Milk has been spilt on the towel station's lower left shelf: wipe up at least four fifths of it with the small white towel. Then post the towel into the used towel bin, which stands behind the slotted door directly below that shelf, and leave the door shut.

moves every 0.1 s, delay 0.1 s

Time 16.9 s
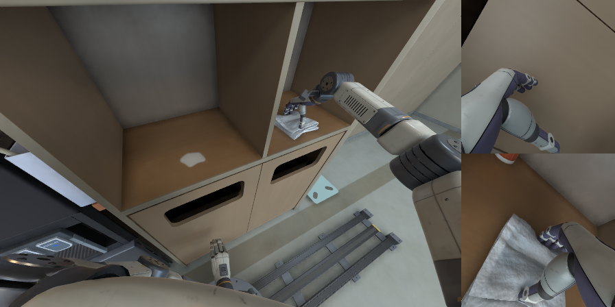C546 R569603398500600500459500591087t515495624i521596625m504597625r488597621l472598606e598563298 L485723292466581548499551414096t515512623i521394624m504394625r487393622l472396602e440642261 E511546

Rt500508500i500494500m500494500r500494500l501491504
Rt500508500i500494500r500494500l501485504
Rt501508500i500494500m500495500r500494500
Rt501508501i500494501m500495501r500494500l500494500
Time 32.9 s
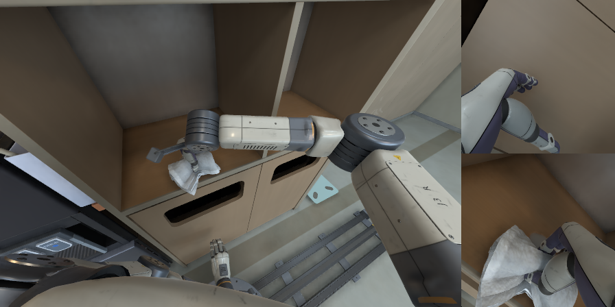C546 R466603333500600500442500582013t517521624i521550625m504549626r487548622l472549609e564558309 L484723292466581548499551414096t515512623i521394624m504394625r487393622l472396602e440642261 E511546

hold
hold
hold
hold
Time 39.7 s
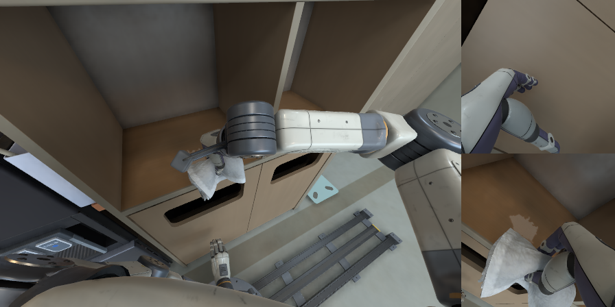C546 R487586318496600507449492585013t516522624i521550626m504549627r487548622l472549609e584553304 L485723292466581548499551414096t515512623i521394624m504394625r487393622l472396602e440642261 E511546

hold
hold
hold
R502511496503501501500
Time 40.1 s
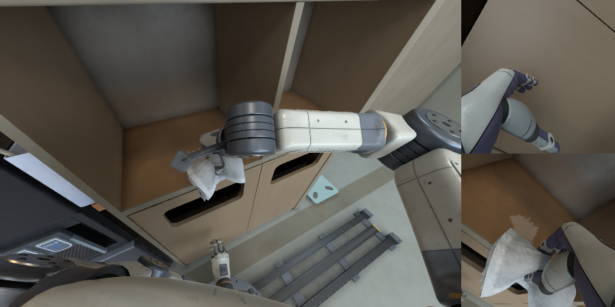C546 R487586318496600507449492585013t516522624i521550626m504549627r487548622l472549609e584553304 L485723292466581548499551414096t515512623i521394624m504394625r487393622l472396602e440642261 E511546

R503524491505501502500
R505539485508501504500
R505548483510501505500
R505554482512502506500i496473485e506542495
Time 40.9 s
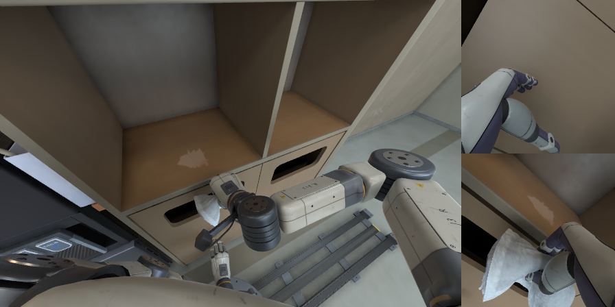C546 R489617310485594531454466582012t516523624i522551626m504551627r487549622l472549609e588575301 L485723292466581548499551414096t515512623i521394624m504394625r487393622l472396602e440642261 E511546

R503556490517500510500t505547479e509553475
R504553490517499510500e510547473
R506551490517499510500t505546479e510542472
R506547491517498510500e508536473
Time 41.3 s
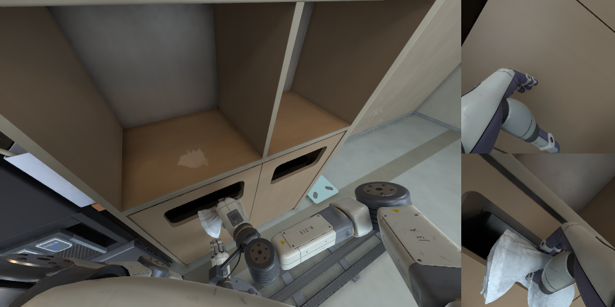C546 R490638306473583549459445573012t516524624i522552626m504551628r487549622l472549609e591594292 L485723292466581548499551414096t515512623i521394624m504394625r487393622l472396602e440642261 E511546

R506542492516497509500e509535470
R505533494513497508500e510531470
R505524495510498506500e507523475
R503512498
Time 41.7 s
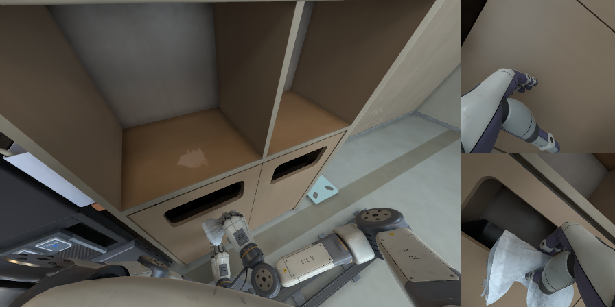C546 R492652304463570562464428560012t516525624i522552626m504551628r487549622l472549609e594607281 L485723292466581548499551414096t515512623i521394624m504394625r487393622l472396602e440642261 E511546

R501505499
hold
R500500500501500500500
hold
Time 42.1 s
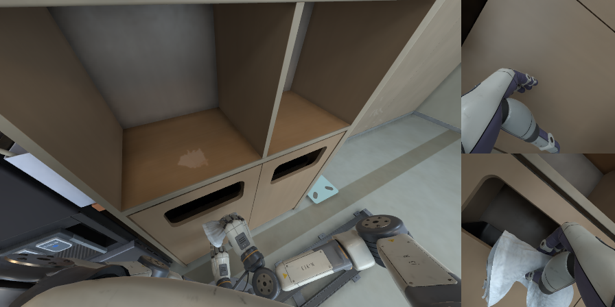C546 R492654303462567563465426558012t516525624i522552626m504552628r487549622l472549609e595611278 L485723292466581548499551414096t515512623i521394624m504394625r487393622l472396602e440642261 E511546

hold
hold
hold
hold
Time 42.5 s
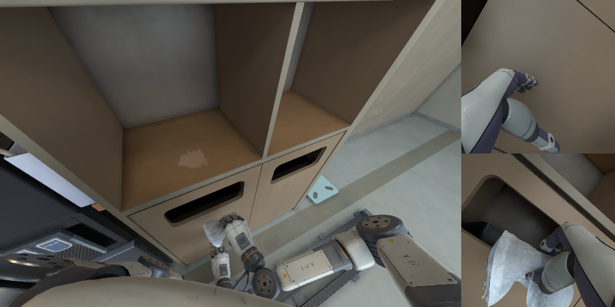C546 R492654303462567564465426557012t516525624i522552626m504552628r487549622l472549609e595611278 L485723292466581548499551414096t515512623i521394624m504394625r487393622l472396602e440642261 E511546

hold
hold
R493499512
R487499525
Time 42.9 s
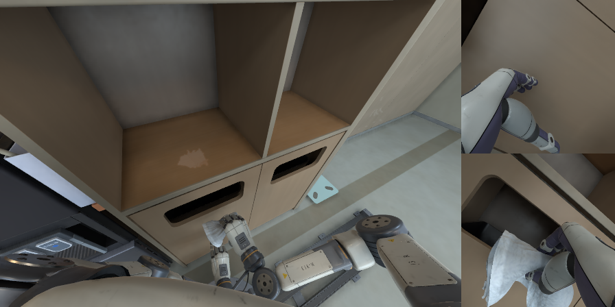C546 R492654304462567564465426557012t516525624i522552626m504552628r487549622l472549609e595611278 L485723292466581548499551414096t515512623i521394624m504394625r487393622l472396602e440642261 E511546

R480498537e483495517
R477499541e479494519
R475499544e476494519
R475501544e476494517
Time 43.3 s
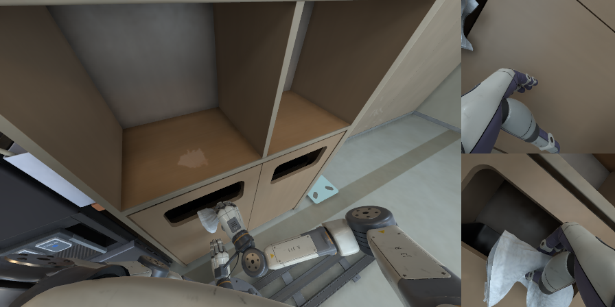C546 R485654317462567564465426557012t516525624i522552626m504552628r487549622l472549609e589609283 L485723292466581548499551414096t515512623i521394624m504394625r487393622l472396602e440642261 E511546

R476502544e478501510
R476502544501500501500e479506504
R477503543
R476503543
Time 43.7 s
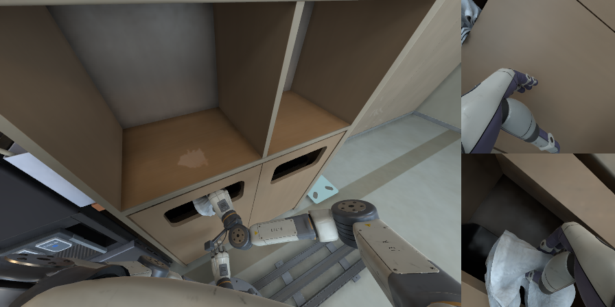C546 R475655334462567564465425557012t516525624i522552626m504552628r487549622l472549609e581609288 L485723292466581548499551414096t515512623i521394624m504394625r487393622l472396602e440642261 E511546

R476504542
R477504542e468496512
R478503541
R478502540e468500505
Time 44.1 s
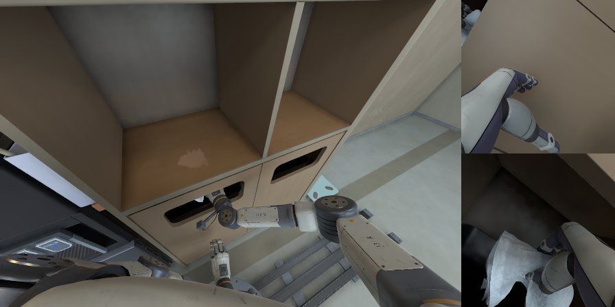C546 R467656350461567564466425557012t516525624i522552626m504552628r487549622l472549609e570609291 L485723292466581548499551414096t515512623i521394624m504394625r487393622l472396602e440642261 E511546

R480502535e472507498
R485503527e477510494
R492502516e486507495
Re494503497
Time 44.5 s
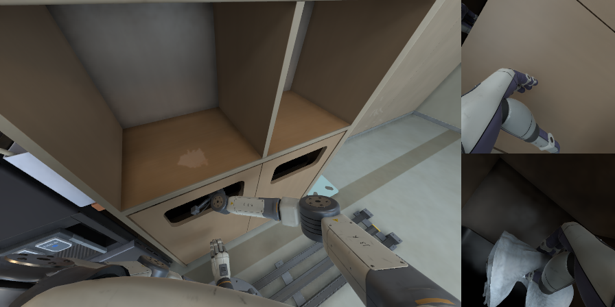C546 R460657363461567564466425557012t516525624i522552626m504552628r487549622l472549609e559610292 L485723292466581548499551414096t515512623i521394624m504394625r487393622l472396602e440642261 E511546

hold
R500500499
hold
hold
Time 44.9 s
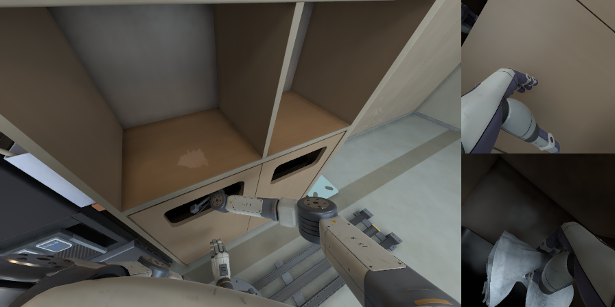C546 R459657363461566564466425557012t516525624i522552626m504552628r487549622l472549609e557611291 L485723292466581548499551414096t515512623i521394624m504394625r487393622l472396602e440642261 E511546

hold
hold
hold
hold
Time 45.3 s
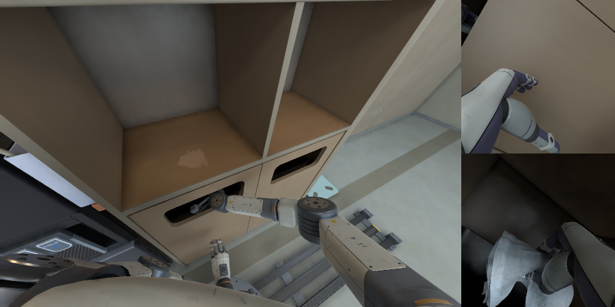C546 R459657363461566564466425557012t516525624i522552626m504552628r487549622l472549609e557611291 L485723292466581548499551414096t515512623i521394624m504394625r487393622l472396602e440642261 E511546

hold
R500500500500500500500t504543481i496475488m501485491
Rt502531490i498484493m500495496r499508502l497509502
Rt500503502i500518503m499525502r497533505l494530502
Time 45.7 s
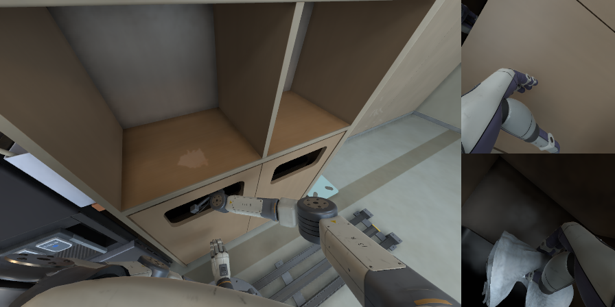C546 R459658363462567564466426557012t516525624i522552626m505552628r487549622l472549609e557611291 L485723292466581548499551414096t515512623i521394624m504394625r487393622l472396602e440642261 E511546

Rt499472502i499544501m499549499r499550501l498547496
Rt499462498i495547499m501544498r501542498l502541493
Rt500461494i495535495m501528496r503523496
Rt500483496i496517496m500511497r502510497l503510495
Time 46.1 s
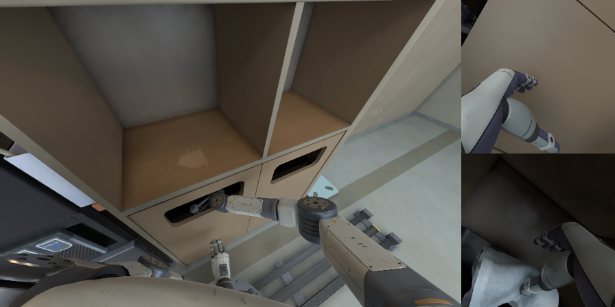C546 R459657363461566564466425557085t515496625i524595627m504598628r486598624l469597606e557611291 L485723292466581548499551414096t515512623i521394624m504394625r487393622l472396602e440642261 E511546

Rt500496499i498507498m500506498r501507498l502506497
hold
Rl501502499
hold
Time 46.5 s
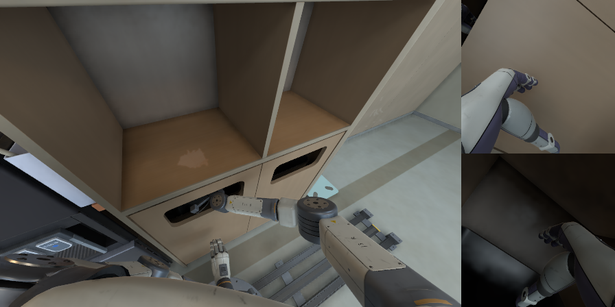C546 R459657363461566564466425557096t515487623i521606624m504606625r487607622l472604602e557611291 L485723292466581548499551414096t515512623i521394624m504394625r487393622l472396602e440642261 E511546

hold
hold
hold
hold
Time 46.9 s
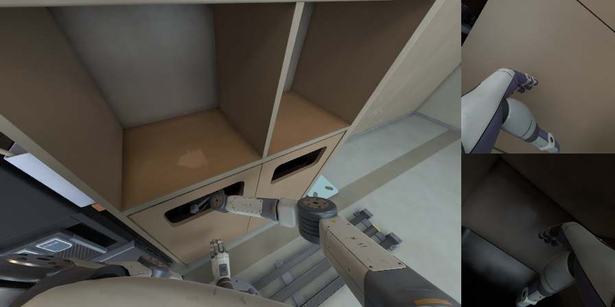C546 R459657363461566564466425557096t516487623i521606624m504606625r487607622l472604602e557611291 L485723292466581548499551414096t515512623i521394624m504394625r487393622l472396602e440642261 E511546

hold
hold
hold
R505499490t500503501i500497501m500497500r500498500l500498501e511507494
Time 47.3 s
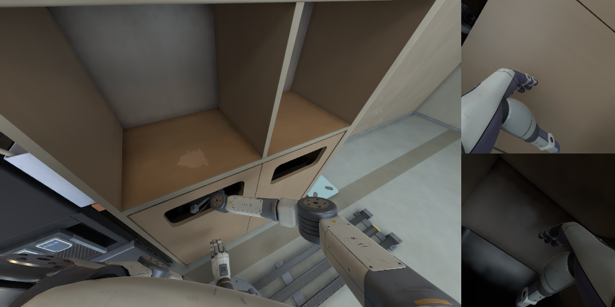C546 R459657363461566564466425557096t516487623i521606624m504606625r487607622l472604602e557611291 L485723292466581548499551414096t515512623i521394624m504394625r487393622l472396602e440642261 E511546

R511499481t499512501i500484501m500488500r500488500l500491505e521513488
R516498473m500488500l500492504e527514486
R517497471500500500500t500513500i500488500m500488500r500489500l500493503
R516497469t500511500m500489500r500489500l500492503
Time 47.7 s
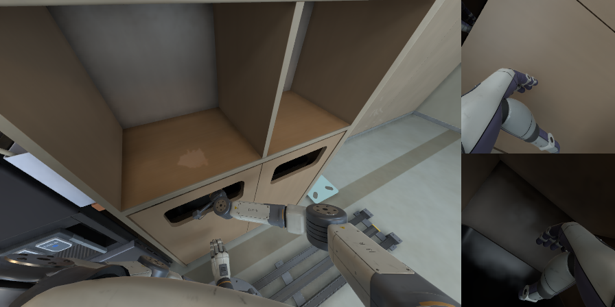C546 R463657356462566564466425557079t515499624i521591625m504595625r487596622l472595607e563614288 L484723292466581548499551414096t515512623i521394624m504394625r487393622l472396602e440642261 E511546

R517499468t500506500i500496500m500495500r500496500l500494502
R518499466t500505500m500495500r500496500e526503490
R520498466t500508500i500496500m500499500r500497500
R520498463499500499500t500501500i500499500
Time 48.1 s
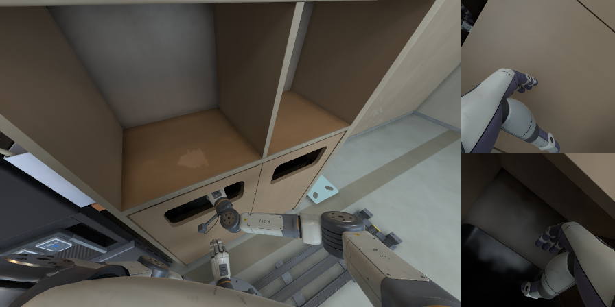C546 R470656344462567564466425557064t515507624i521586625m504587625r487589622l473585610e573616283 L485723292466581548499551414096t515512623i521394624m504394625r487393622l472396602e440642261 E511546

R521498462m500499500l500501500
R522498459t500497500e527504482
R524499457t500499500e528503481
R525500454l499502499e528503479
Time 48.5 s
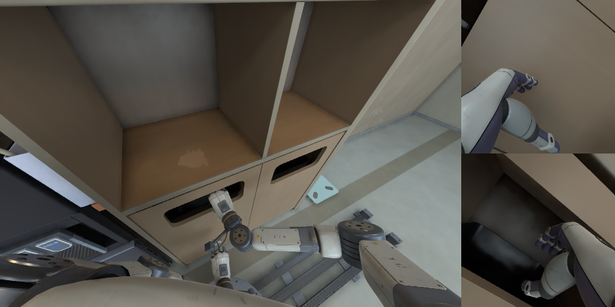C546 R478655329462568563465426558063t515508624i521585625m504586625r487586622l473586610e584618278 L485723292466581548499551414096t515512623i521394624m504394625r487393622l472396602e440642261 E511546

R525500453l499502499e528503476
R526499451e528503474
R526500451l500501500e527502473
R522500459l500501500e522501476
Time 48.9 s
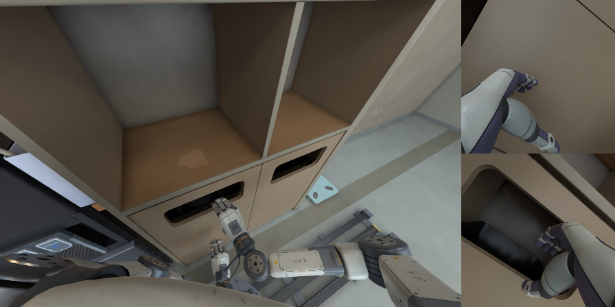C546 R488655311462567563465426558063t515508624i521586625m504586625r487586622l473584611e595619269 L485723292466581548499551414096t515512623i521394624m504394625r487393622l472396602e440642261 E511546

R517500468e516500481
R509500482l500502499
R504500493
hold
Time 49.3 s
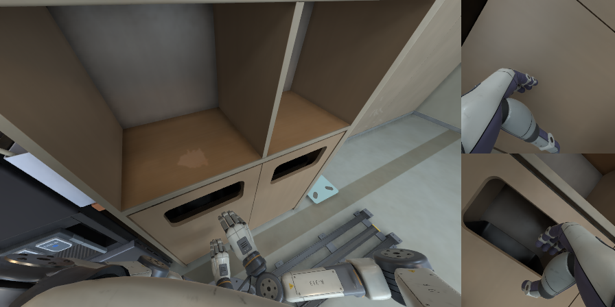C546 R494655300462567563465426558063t515508624i521586625m504586625r487586622l473585610e601619262 L485723292466581548499551414096t515512623i521394624m504394625r487393622l472396602e440642261 E511546

Rl500501500
Rl500501500
hold
Rl499502499
